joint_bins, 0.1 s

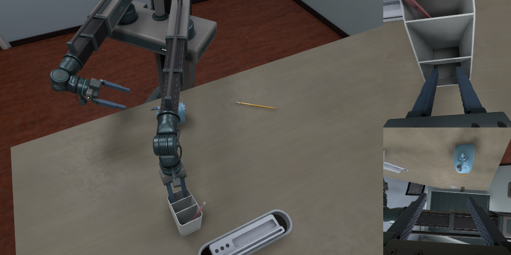R joints -13 106 106 67 -99 -94, 561 172 207, -36 85 -38, -92 -39 0, 80. L joints 23 168 168 -10 -70 -153, 791 520 77, 26 28 -93, 74 -67 0, 34. Torso joints 636. Camera 1070 695 958, -53 -24 -81, -42 91 0

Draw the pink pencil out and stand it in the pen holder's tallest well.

128 128 128 128 128 128 255 127 126 126 125 132 130 110 128
